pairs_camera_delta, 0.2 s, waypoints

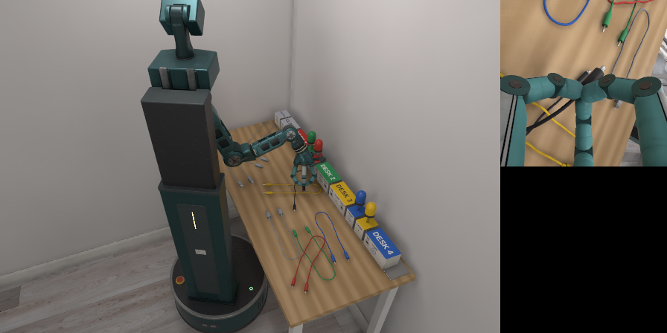R 236 87 1671, -1 100 2, -92 0 -40, 0, tips 0 -10 137, 5 3 134, -9 5 138. Base. Camera 1287, -4 -74 -67

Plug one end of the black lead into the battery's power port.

position x=-16 y=-54 z=-22 rotation rx=-4.3 ry=+0.6 rz=-1.9 grip=+12 thumb thumb_x=+0 thumb_y=+20 thumb_z=-17 index index_x=-20 index_y=-11 index_z=-20 middle middle_x=+25 middle_y=-15 middle_z=-27 | base forward=+0 left=+0 turn_left=+0.0
